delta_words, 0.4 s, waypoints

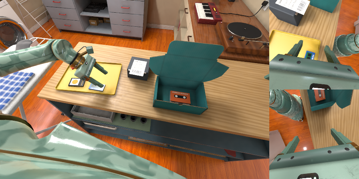R 446 298 197, -22 97 4, 19 0 98, 110. L -159 449 373, 63 77 -6, -9 0 -100, 75. Base. Head 22 56. Camera 1384, 0 83 56, 100 0 0

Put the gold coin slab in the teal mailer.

R right 0 tipaway 0 L left 157 down 41 away 29 ccw 2 tipright 1 B500500500
